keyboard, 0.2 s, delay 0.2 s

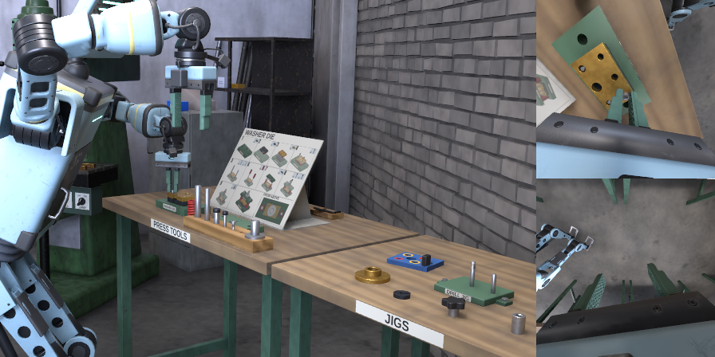R -164 145 1553, 0 100 -1, 78 -1 -63, 74. L -309 444 2381, -1 100 0, -99 -1 11, 12. Base. Camera 514, 0 17 99, 100 -2 0

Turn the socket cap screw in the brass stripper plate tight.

L> e25 x12
